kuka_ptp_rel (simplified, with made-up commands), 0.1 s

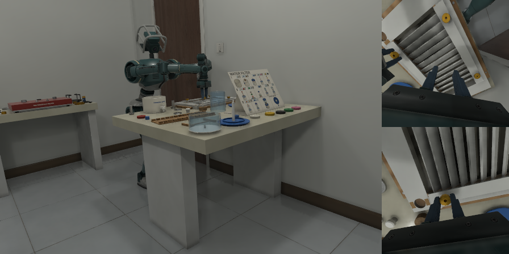R joints 93 -5 -98 57 -82 85 71, 520 66 819, 0 0 -100, 18 98 0, 24. L joints 93 51 -77 115 98 -103 99, 401 200 911, 0 0 -100, -56 83 0, 36. Torso joints 261. Base. Camera 1787 -1557 1055, -64 73 -22, 76 65 -6

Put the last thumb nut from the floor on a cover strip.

R: PTP_REL {A1 -0.16, A2 -0.18, A3 -0.06, A4 -0.54, A5 -0.05, A6 -0.06, A7 -0.35}
R: GRIP(0.0)
